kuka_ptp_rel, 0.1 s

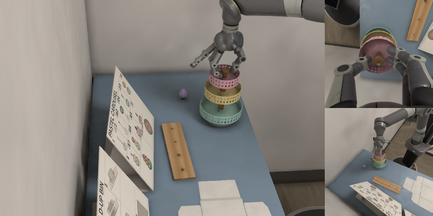R joints -9 22 -22 83 -18 90 -70, 624 -74 247, 1 0 -100, 87 50 1, 39, tips 0 -32 176, 30 29 178, 0 30 179, -30 125 157. Torso joints 693. Base. Camera 337 1482 1245, 26 -75 -61, -94 -34 1

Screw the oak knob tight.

PTP_REL {A1 1.62, A2 -0.27, A3 2.17, A4 0.09, A5 -0.82, A6 -0.15, A7 -10.61}
GRIP(39.0)
